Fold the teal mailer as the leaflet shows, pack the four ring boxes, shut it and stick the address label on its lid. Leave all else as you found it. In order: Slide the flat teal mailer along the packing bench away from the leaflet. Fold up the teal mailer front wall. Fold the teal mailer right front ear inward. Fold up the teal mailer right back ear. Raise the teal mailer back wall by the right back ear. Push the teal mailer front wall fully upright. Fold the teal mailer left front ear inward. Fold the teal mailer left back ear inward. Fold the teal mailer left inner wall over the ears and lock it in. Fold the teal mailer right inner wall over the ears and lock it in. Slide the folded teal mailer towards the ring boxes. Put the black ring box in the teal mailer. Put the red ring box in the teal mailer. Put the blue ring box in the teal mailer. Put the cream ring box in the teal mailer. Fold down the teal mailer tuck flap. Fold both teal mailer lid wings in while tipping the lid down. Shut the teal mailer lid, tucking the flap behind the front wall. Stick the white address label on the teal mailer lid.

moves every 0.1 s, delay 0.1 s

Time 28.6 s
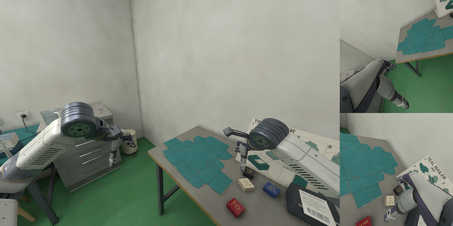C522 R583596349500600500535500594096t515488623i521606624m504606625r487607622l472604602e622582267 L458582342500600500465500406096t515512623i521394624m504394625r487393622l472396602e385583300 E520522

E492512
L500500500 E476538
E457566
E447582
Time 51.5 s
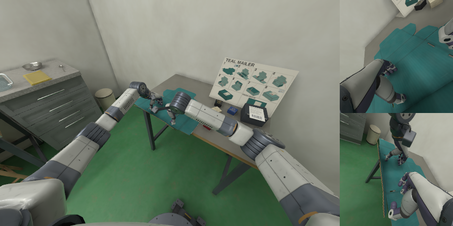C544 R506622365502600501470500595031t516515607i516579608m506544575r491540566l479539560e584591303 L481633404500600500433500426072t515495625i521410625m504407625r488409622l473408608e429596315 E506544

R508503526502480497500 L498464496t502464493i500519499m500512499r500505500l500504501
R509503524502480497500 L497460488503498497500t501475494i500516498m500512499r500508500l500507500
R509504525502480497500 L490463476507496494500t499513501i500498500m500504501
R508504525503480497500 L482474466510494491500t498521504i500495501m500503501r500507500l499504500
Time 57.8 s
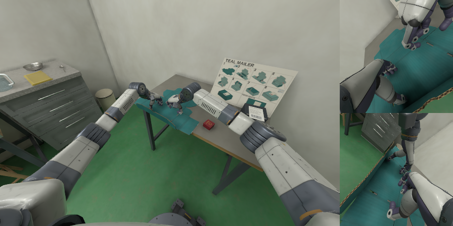C544 R512623385507599509427499568032t518515607i516579608m506544575r491540566l479539560e582585307 L481633405500600501432501426076t515500625i521408626m505411625r487408622l472407608e429597316 E506544

R491488473496519504500 Li500501500m499490502
R491489473495519505500t499500500 Lt500493501
R490491473495519504500 Lm499490502
R490494475495519504500 Lt500492501m499489501
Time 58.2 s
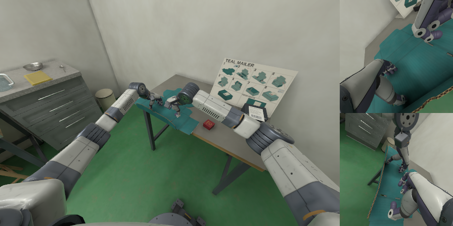C544 R509617373503600504446498584031t516515607i516579607m506544575r491540566l479539560e587585306 L481633405500600502432501426076t515500624i521408626m505410625r487408622l472407608e429597316 E506544

R488503479497520503500 Lm498489501
R488515483498520502500 Lt500492501m498488501
R491531490499519500500e489515497 Lt500492501
R498541499499517500500e491517495
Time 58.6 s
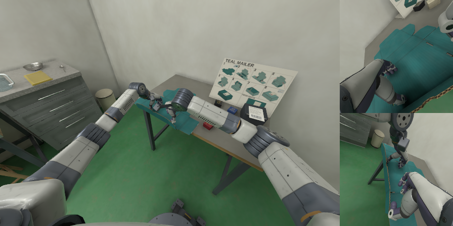C543 R504619363500600501470499596031t516515607i516579607m506544575r491540566l479539560e586589305 L481633405500600502432501426075t515500624i521408626m504410625r487408622l472407608e429597316 E506544

R506537508499513500500 Lt500491501m498488501
R513524515499507500500
R516509523499499500500
R516502530499492500500
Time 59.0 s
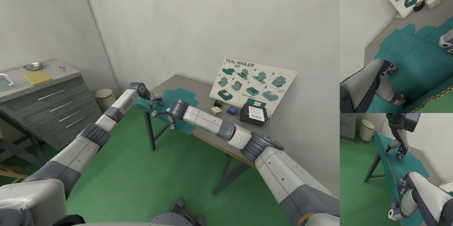C543 R507629365500600501485499599031t516515607i516579607m506544575r491540566l479539560e584594303 L481633405500600501432501426077t515500624i521408626m504407625r487408622l472407608e429597316 E506544

R510499535500486500500 Lt500490501m499492501
R502499537500483500500
R491500534500481500500 Lt500493501i500501500m500497501
R482499530500480500500t499501499 Lt500491500i500503500m500501500
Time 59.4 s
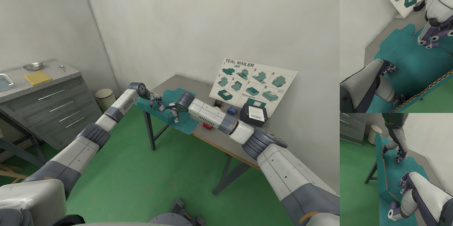C543 R510628377500600500467500594032t516515607i516579607m506544575r491540566l479539560e585591304 L481633405500600502432501426077t515499624i521408626m503405625r487408622l472407608e429597316 E506544

R475501522500481500500 Lt500489500i500504500m501503500
R471501516500482500500t499502499
R469503509499483500500 Lt500490501
R469503505499484500500t500501500 Lt500492501i500502501
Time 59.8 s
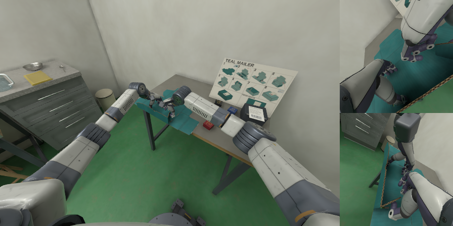C544 R501627383500600500444500583030t515516607i516579607m506544575r491540566l479539560e576587308 L481633405500600501433501426078t515501624i521410625m504406625r487408622l472407608e429597316 E506544

R470505500500485500500 Lt500493501i500501500
R474507496500486500500t501500500e484497503 Lt500494501
R488506498500489500500 Li499499500
R506503504499494500500 Lt500495501m500501501
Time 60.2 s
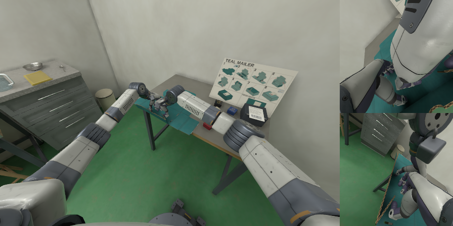C544 R490628382500600500429500570030t515516607i516579607m506544575r491540566l479539560e568586310 L481633405501600501433501426078t515502624i522410625m504407625r487408622l472407608e429597316 E506544

R522498505499496500500t501499500 Lm500500501
R531493502499496500500
R535485493500494500500
R536479486500494500500
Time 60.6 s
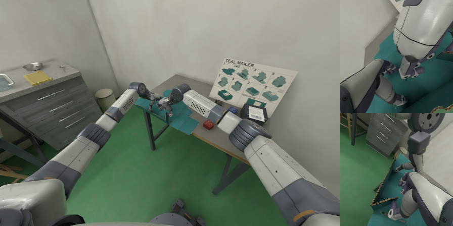C544 R498625381500600500425500566031t516516607i516579607m506544575r491540566l479539560e573585309 L481633405501600501432502426078t515502624i521410625m504407625r487408622l472407608e429597316 E506544

R534479488500495500500 L496524499498500501500i500499500
R532485498501497500500
R532500512503499499500 Lt500494501
R536514522506500498500
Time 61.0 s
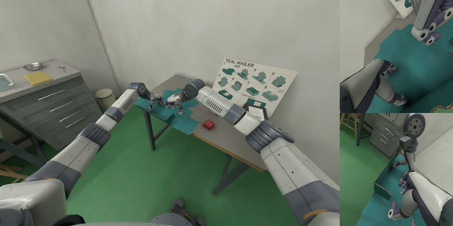C544 R511617377500600503421498561031t516516607i516579607m506544575r491540566l479539560e587584306 L481633405501600501432501426077t515501624i521410625m504407625r487408622l472407608e429597316 E506544

R539525527507500498500
R540527528507500498500
R539527528507500499500e512507492 Lt500493500m500501500
R538527528507500498500e510505493 Li500501500
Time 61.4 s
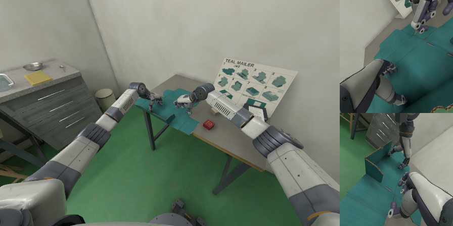C544 R526625386503599512421494561031t516516607i516579607m506544575r491540566l479539560e593587303 L481633405501600501432501426077t515501624i521410625m504407625r487408622l472407608e429597316 E506544

R528528521506500499500 Lt500493501m500501501
R515527513503500499500 Lt500494501i499500500
R505521506 L497524500t500495501
hold
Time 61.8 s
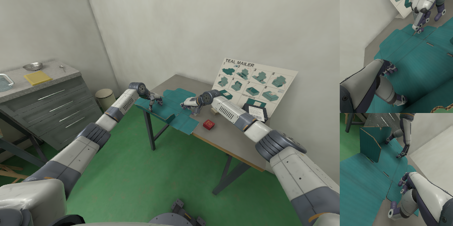C544 R536634392504598519421491560031t516516607i516579607m506544575r491540566l479539560e595589300 L481633405501600501432501426078t515501624i521410625m504407625r487408622l472407608e429597316 E506544

R499504504 Lt500495501
Li500499500
hold
R499506503
R499511503 Lt500495500
R497515504
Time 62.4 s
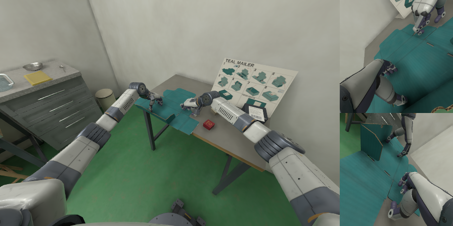C544 R536635392504598519421491560031t516516607i516579607m506544575r491540566l479539560e595590300 L481633405501600501432501426078t515502624i521410625m504407625r487408622l472407608e430597316 E506544

R495513506499499500500
R493509508
R492507509 Li500499500
R492505509
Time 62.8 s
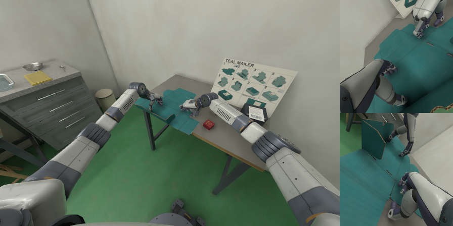C544 R535638393504598519420491559031t516516607i516579607m506544575r491540566l479539560e592591301 L481633405501600501432501426078t515501624i521410625m504407625r487408622l472407608e430597316 E506544

R494500508 Lt500496501
R494494507t499502500
R493488507501500501500
R492484507502499503500
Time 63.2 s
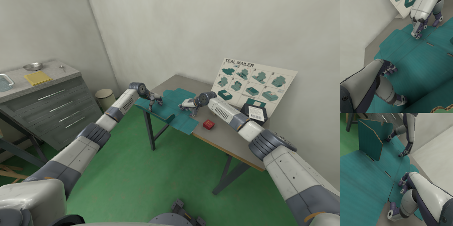C544 R534637394504598518420492560034t517513608i516579607m506544575r491540566l479539560e590590302 L481633406501600501432501426078t515502624i521410625m503408625r487408622l472407608e429597316 E506544

R490483509503499504500t498505497
R488484510503499505500
R486485512504499506500t497506496
R484488513504498506500t497507497
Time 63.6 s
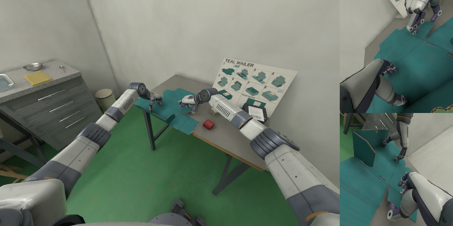C543 R532629396500598522420487559034t517512608i516579607m506544575r491540566l479539560e591589303 L480633406500600502433501426078t515502624i521410625m503407625r487408622l472407608e429597316 E506544

R482491515504498506500t497506497
R487497512504498506500t498504498
R500501504t499501499 Lt500495500
R513506496501499503500t500498500
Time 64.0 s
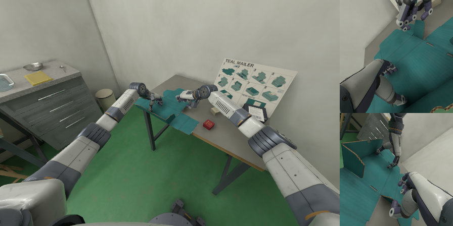C543 R527622399493596527420478556026t514520605i516579607m506544575r491540566l479539560e589588304 L481633406500600501432501426078t515501624i521410625m504407625r487408622l472407608e430597316 E506544

R518513494t501497501
R516520494t502496501 Lt499495501
R513526495500500501500t502497501e513510488
R511527496t501498501
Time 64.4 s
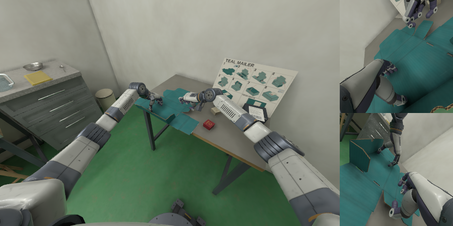C544 R532625396490595529421475555029t515518606i516579607m506544575r491540566l479539560e595592300 L481633405501600501432501426078t515501624i521410625m504407625r487408622l472407608e429597316 E506544

R509525498 Lt500496501
R506518500
R503511502
hold
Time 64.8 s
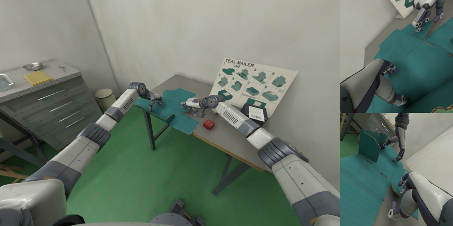C544 R536633393489595529421474555030t516516607i516579607m506544575r491540566l479539560e598595296 L481633405501600501432501426078t515502624i521410625m504408625r487408622l472407608e429597316 E506544

Lt500494500
hold
hold
R499503503
R496503505 Lt499495501
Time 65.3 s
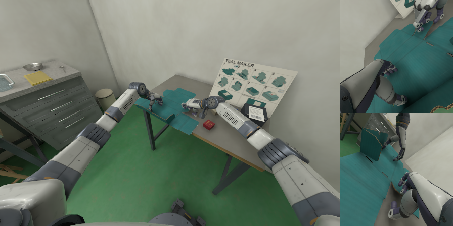C544 R537634393489595529421474555030t516516607i516579607m506544575r491540566l479539560e598595296 L481633405501600501432501426078t516501624i521410625m504407625r487408622l472407608e430597316 E506544

R489503511
R483501516500500499500 Lt499496501
R479493516502500496500
R478486515505501493500
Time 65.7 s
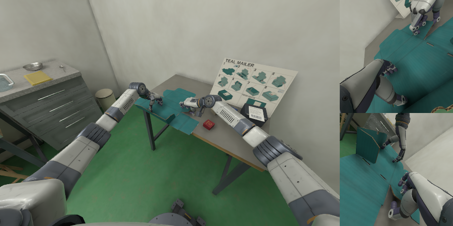C544 R532633396490595529421475555030t516516607i516579607m506544575r491540566l479539560e594595298 L481633405501600501432501426078t515502624i521410625m504408625r487408622l472407608e429597316 E506544

R476482517510500490500
R473485520514500490500
R469492523516498492500
R468501524516497496500
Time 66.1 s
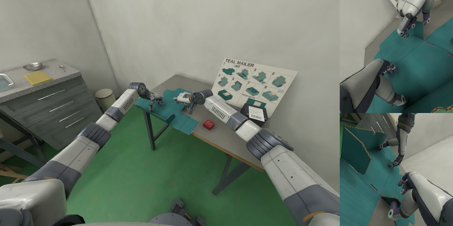C544 R523626402501590543418477552031t516515607i516579607m506544575r491540566l479539560e588591303 L481633405501600501432501426078t515502624i521410625m504408625r487408622l472407608e429597316 E506544

R470512523514496499500
R475519520511496502500
R482521515507497503500
R491515511
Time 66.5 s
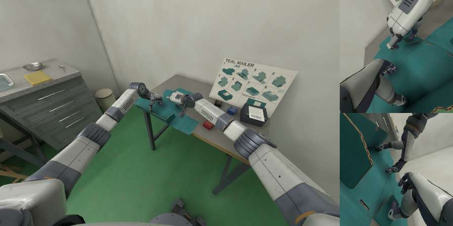C544 R513629410499581558415469543031t516516607i516579607m506544575r491540566l479539560e578592305 L481633405501600501432501426078t515502624i521410625m504408625r487408622l472407608e430597316 E506544

R501504506500501498500
R509494503497503494500t500501500i500498500m500500499
R517490500495505491500t500503500i500496499m500500497r500500498l500500498
R522493498494507490500t501506499i501493498r500500497l500500497e514487503
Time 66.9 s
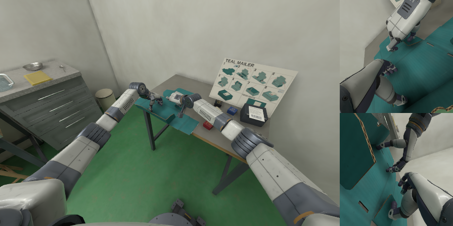C544 R513628411503581558415472544030t516516607i516578607m506544574r491540566l479539560e576592306 L481633405501600501432501426078t515502624i521410625m504408625r487408622l472407608e430597316 E506544

R526498497493508489500t501512497i502488497m500500497
R525503497493508489500t501508498i501493499m500500497r499500497l501500497 Lt500495500
R525507497492508490500t501507498i501494499m500500497r499500497
R523507497493507491500t500496502i499505503m500500503r500500502l500500502
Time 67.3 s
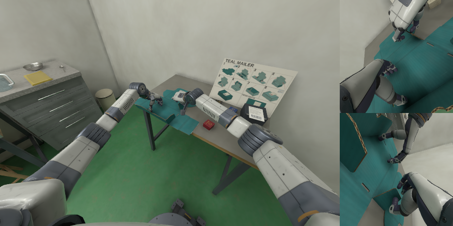C544 R524627408521584550417488554014t517526605i518567605m506544570r490540562l479539556e581588306 L481633405501600501432501426078t515502624i521410625m504408625r487408622l472407608e430597316 E506544

R520507498494506492500t500495502m500500505r500499503
R514506500496504494500
Rr500500502l500500502
R501503503t500499500
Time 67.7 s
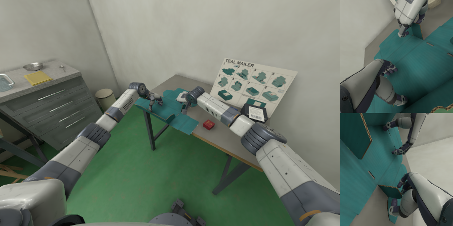C544 R531628406532585543421499561021t517522607i517572608m506544574r490539565l479539558e583587306 L481633405501600501432501426078t516501624i521410625m504407625r487408622l472407608e430597316 E506544

hold
Lm500500501
R500504504
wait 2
R500506503
hold
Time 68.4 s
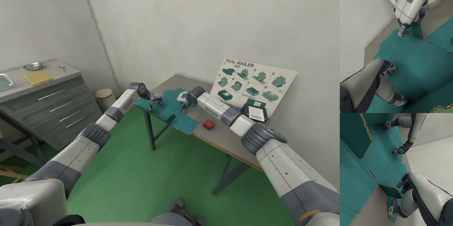C544 R532628406532585542421499561022t517522607i517572608m506544575r490540566l479539560e583586306 L481633405501600501432501426078t516501624i521410625m504407625r487408622l472407608e430597316 E506544

hold
hold
R499503504499500499500t501505500i501495500
R499502505
Ri500495500
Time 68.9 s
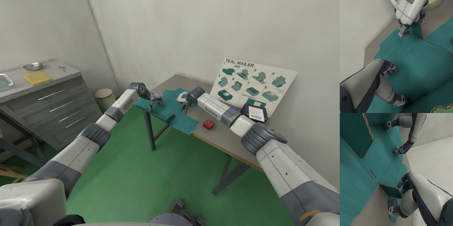C544 R532628406532585542421500561020t517522607i517572608m506544575r490540566l479539560e583587306 L481633405501600501432501426078t516501624i521410625m504407624r487408622l472407608e430597316 E506544

R499503504499501500500t500502500i500495500
Ri501495500
Rt500501500i501495500
Rt500503500i501495500
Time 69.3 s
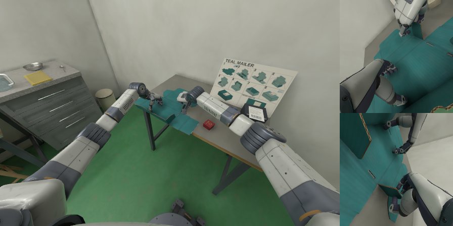C544 R531628406533585542421501561012t517527607i518565608m506544575r490540566l479539560e583586307 L481633405501600501432501426078t516501624i521410625m504407624r487408622l472407608e430597316 E506544

Rt500504500i500495500
Rt500504500i500495500
R500504504t500504500i500495500
Rt500504500i501495500
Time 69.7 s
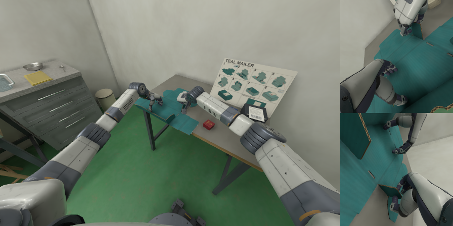C544 R531628406533585542421500561006t517530607i518559608m506544575r490540566l479539560e583586307 L481633405501600501432501426078t516501624i521410625m504407624r487408622l472407608e430597316 E506544

Ri501495500
Rt500504499i501495499
Rt500504499
Rt500501499m500500499
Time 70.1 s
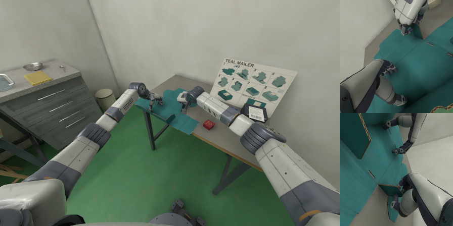C544 R531628406533585542421500561000t517534607i519553608m506544575r490540566l479539560e583586307 L481633405501600501432501426078t516501624i521410625m504407624r487408622l472407608e430597316 E506544

Rt501506496i501494496m500500497r500501498l500501498
Rt502513492i502488492r500500497l501500497
R499503503t502517489i503486489m500500497
R496499500500500499500m500500497r500500497l501501497
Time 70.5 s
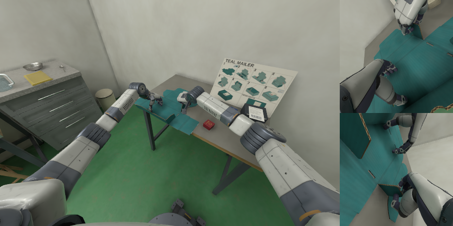C544 R532628406533585542421500561000t518536606i520550607m506544572r490540564l479539557e583586307 L481633405501600501432501426078t516501624i521410625m504407624r487408622l472407608e430597316 E506544

R493496496501500499500t502519489i503484489m500500497r500500497l501500498
R490494492502500498500m500500497l500500498
R489495490502500498500m500500497r500500497l500500498
R487498488502500498500i504484487m500500497l500500498
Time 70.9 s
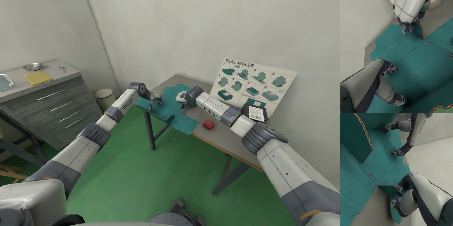C544 R529625403535583544421501561000t518536607i520550608m506545569r491540561l479539555e584586306 L481633405501600501432501426078t515502624i522410625m504407624r487408622l472407608e429597316 E506544

R485501486502500498500
R483504484502500498500t503519487m500500497r500501498l500501498
R483507484502500497500
R483510484502499497500
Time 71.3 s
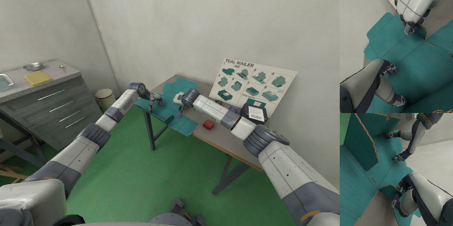C543 R525624398537580547421500562000t516537607i519550608m507545566r491540558l479540552e585588305 L481633405501600501432502427078t514502624i522411625m505408625r487408622l472407608e429597316 E506544

R484514485502500497500m500500497r499501499l500501499
R485516488502503497500
R486517491502508497500
R486517496502512496500t504518488i504483486r500501499e479508503
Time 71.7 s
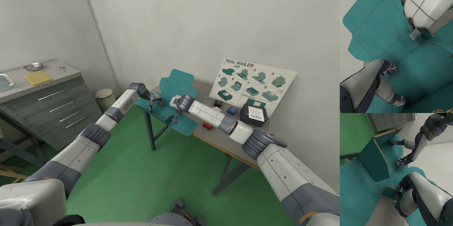C543 R520624392541576550423500563000t516537607i519550608m507545563r490541557l478541551e585591305 L481633405501600501432501427078t514502624i522410625m505407625r487408622l472407608e429597316 E506544

R488516500502516495500e473506504
R491514504503518495500e468503506
R494512507503518495500
R496512508503516495500
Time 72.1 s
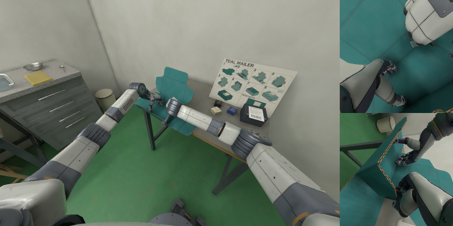C543 R517626391554571544437500578000t516537606i519550608m507545562r490542556l478541551e576593306 L481633405501600501432501427078t514502624i522410625m505407625r487408622l472407608e430597316 E506544

R497513508502513495500
R499513506501508496500
hold
hold
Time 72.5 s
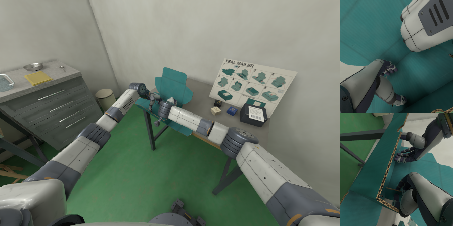C543 R516627392564567538449499586000t516537606i519550608m507545562r490542556l478541551e566593308 L481634405501600501432501427078t514502624i522410625m505407625r487408622l472407608e430597316 E506544

hold
R501513502498502500500
R500515500498503500500 L496522501t501496501
R500516500498503500500 L496512501m499501501l500501500
L496500500498500501500i499500500r500502500l500501501
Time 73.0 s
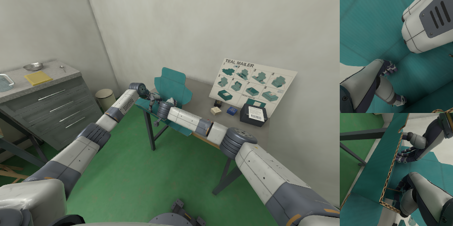C543 R515628391565567537451499587000t516537606i519550608m507545562r490542556l478541551e565593307 L481633405501600501432501427078t514502624i522410625m504407625r487408622l472407608e430597316 E506544

L497482500499501501500t502492501i499504501m500503501
L498463499499501500500t501486500i499509500m500506500r500503500l500501501
L500449498500501500500t501478499i500513500m500507500
L498452495498501501500t501479498i500512499m500507499r500502500l500502501
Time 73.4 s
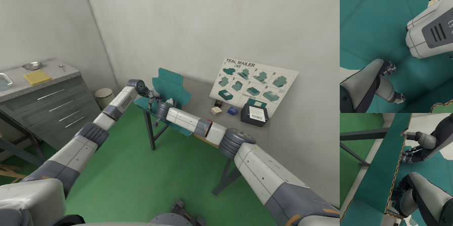C544 R515628390565567536452500588000t516536605i519550608m507545562r490542556l478541551e564593306 L480627403500600500431500428067t515493625i521413626m504409625r488410622l472408608e428595315 E506544

L490469486494498505500t500508500i500495500m500501500e487483504
L481490476490495508500t500514500i500492500m500499500r500502500l500502501
Rt505518490r500501499 L478508472488494510500m500499500
L481518476489495509500t500505500m500501500r500502500l501502500
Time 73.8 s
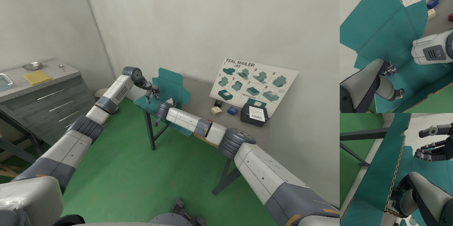C544 R515628390565567536452500588000t516536605i519550608m507545562r490542556l478541551e564593306 L476613397495600494433492426058t515488625i521416626m504413625r488412622l472410609e423588317 E506544

L490532488493497506500l500501500
L498544498t500498500i500501500m500500501r500502500l500502500
L503544505t500493500i500503500m500501500r500502500
L504535506t500497500m500503500r500503500l500503500
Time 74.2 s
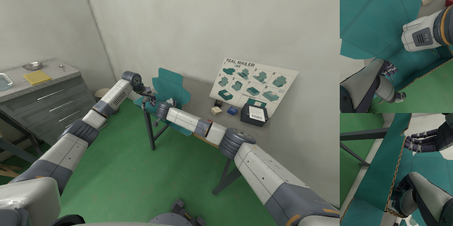C544 R515628390565567536452500588000t517536606i520550608m507545562r490543556l478541551e564593306 L471623391487598484438479425063t515492624i521414625m504414625r488413622l472412609e420592314 E506544

L505527507t500493500i500504500
L505524506t500487499i500507500m500504500r500506500l500505500
L503521505t501478497i500509500m500504500
L502520504t501478496i500507500m500503500
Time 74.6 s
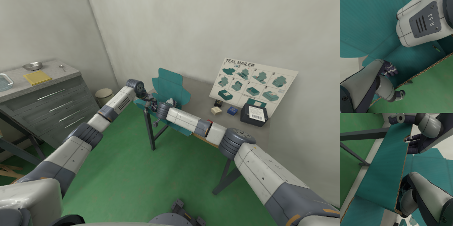C544 R515628390565567536452500588000t517536606i520550608m507545562r490543556l478541551e564593307 L473632394488598486437481424048t515485624i521423625m504420624r488417622l472416609e423595314 E506544

L501519503t501489498i500502500m500499500
R504509504499501499500 L501519502t501489498i500507500m500505501r500509500l500509500
R503509504502501495500 L501519502t500491498i500505500r500509500l500510500
R503509504504500490500 L501518503t500492499i500503501m500502501r500508500
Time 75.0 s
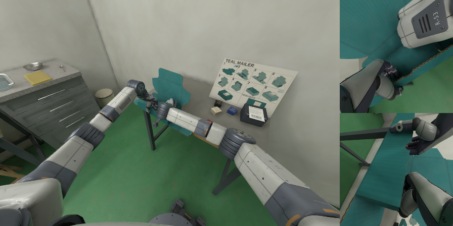C544 R515628390565567536452500588000t517536606i520550607m507545562r490543556l478541551e564593307 L474632395489598487437483424033t516476623i520429623m504426623r488422622l472420609e424595315 E506544

R503509503506500487500e493496502 Lt500494499i501499501
R503509503506500486500e492495502 Lt500495499i501496501m500498501
R503509504506501487500 Lt500496500m500496502
R503510503505500488500 Lt500497500i500494502
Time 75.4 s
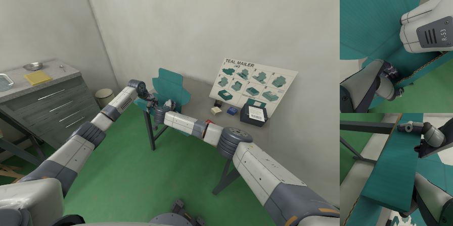C544 R515628390574554541452499588000t517536606i520550607m507545562r490543556l478541551e561592307 L475633396489598486437482424033t515480624i521433623m504430623r488430622l472428609e426595316 E506544

R503511503504500490500 Lt500498500
R503512503504500490500 Lt500498500i500493502
R503513502505501491500 Lt500499500
R503513502506501491500t503519488 Lm500495502
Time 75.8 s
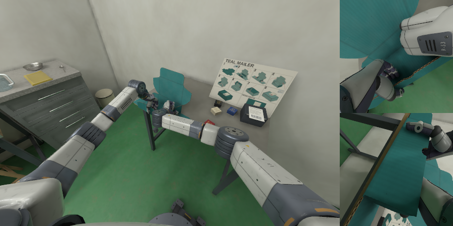C544 R516628391580543543452501588000t517536606i520550607m506546561r490543556l478541551e558592308 L475633396488598486437482424034t515481624i520434623m504430623r488430622l472428609e425595316 E506544

R504511504 Li501492502
hold
Lt500499500
R504512503502500495500
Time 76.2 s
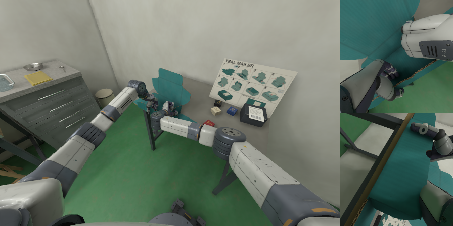C543 R515628391581538544452500588000t517536606i520549607m506546561r490543556l478541551e557592307 L475633396489598487437483424035t515482625i521433623m504430623r488430622l472428609e425595316 E506544

hold
hold
hold
R504514503502501496500 L495511499r500499500l500499500
R503516503501501497500 L492503499t500499500i500492502m499495502r500497500l500497500
